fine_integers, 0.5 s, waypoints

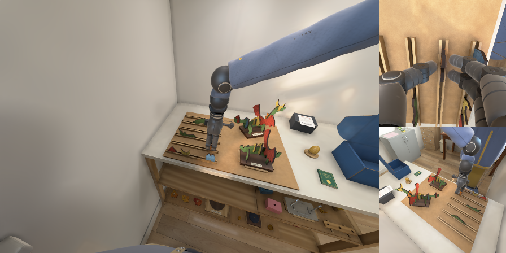R 616 46 71, -1 1 -100, -100 -1 1, 19, tips 0 -22 177, 15 20 178, -15 20 178. Base. Camera 138 22 580, 73 23 -64, 29 -96 0
61605,4580,7091,22311,-22112,-142,1942,0,-2175,17658,1517,2008,17799,-1517,2027,17801,0,0,0

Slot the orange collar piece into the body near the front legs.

61573,4558,7084,22319,-22119,-138,692,0,-1481,17658,1517,1336,17803,-1517,1356,17805,0,2,5
